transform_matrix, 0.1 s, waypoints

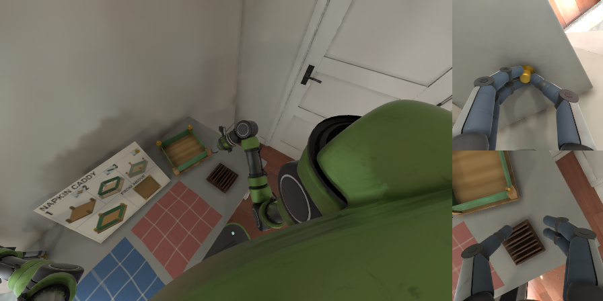R 490 -236 983, 38 1 -93, -4 -100 -2, 50, tips 0 -34 146, 12 33 147, -12 33 147. L 482 722 822, -2 -6 -100, 35 94 -6, 7, tips 0 11 145, 12 -15 146, -12 -11 146. Base. Camera 94 -33 1657, 47 -27 -84, -50 -87 0
right matrix: 0.925 -0.039 0.377 0.490 -0.045 -0.999 0.008 -0.236 0.377 -0.024 -0.926 0.983; gripper: 0.050; thumb: 0.000 -0.034 0.146; index: 0.012 0.033 0.147; middle: -0.012 0.033 0.147
left matrix: -0.938 0.346 -0.016 0.482 0.347 0.936 -0.061 0.722 -0.006 -0.063 -0.998 0.822; gripper: 0.007; thumb: 0.000 0.011 0.145; index: 0.012 -0.015 0.146; middle: -0.012 -0.011 0.146
base: 0.000 0.000 0.000

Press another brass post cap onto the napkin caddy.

right matrix: 0.931 -0.035 0.364 0.490 -0.040 -0.999 0.005 -0.236 0.363 -0.019 -0.932 0.983; thumb: 0.000 -0.035 0.146; index: 0.012 0.033 0.146; middle: -0.012 0.033 0.146
left matrix: -0.938 0.346 -0.021 0.474 0.346 0.937 -0.054 0.702 0.001 -0.058 -0.998 0.857; gripper: 0.000; thumb: 0.000 0.000 0.140; index: 0.012 -0.005 0.143; middle: -0.012 -0.002 0.143
